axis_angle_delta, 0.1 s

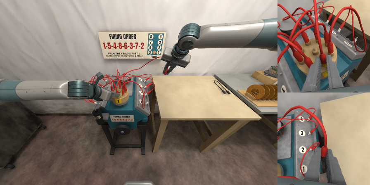R 683 -175 285, 54 5 -84, -26 -94 -23, 14. L 606 146 162, 65 -37 -66, -51 -86 -2, 14. Base. Head 0 40. Camera 137 0 573, 76 0 -65, 0 -100 0

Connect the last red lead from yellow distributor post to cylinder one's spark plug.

right position: 0.1 0.0 -0.1; rotation: 0.17 0.98 -0.09 0.1; gripper: 0.0
left position: -0.1 0.0 -1.5; rotation: 0.44 0.90 0.00 2.3; gripper: 0.0
base: 0.0 0.0 0.0
head: 0.0 -0.1
